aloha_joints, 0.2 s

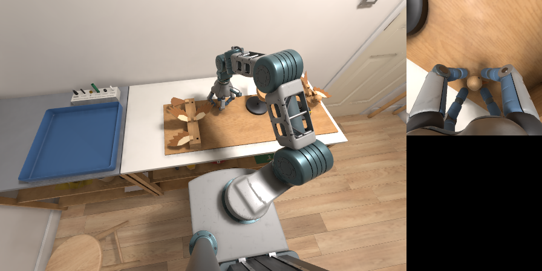R joints 67 -84 48 78 0 54 -70, 576 -21 43, 0 0 -100, 6 100 0, 47, tips 0 -33 158, 33 0 158, 0 33 158, -33 0 158. Torso joints 583. Base. Head -8 61. Camera 5 154 737, 48 -7 -88, -14 -99 0
[1.176, -1.458, 0.833, 1.367, -0.003, 0.940, -1.228, 0.29, 0.000, -0.033, 0.158, 0.033, 0.000, 0.158, 0.000, 0.033, 0.158, -0.033, 0.000, 0.158, 0.583, 0.000, 0.000, 0.000, -0.138, 1.066]

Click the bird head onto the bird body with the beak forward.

[1.175, -1.458, 0.833, 1.367, -0.003, 0.940, -1.228, 0.16, 0.000, -0.021, 0.158, 0.020, 0.000, 0.158, 0.000, 0.021, 0.158, -0.021, 0.000, 0.158, 0.583, 0.000, 0.000, 0.000, -0.141, 1.064]
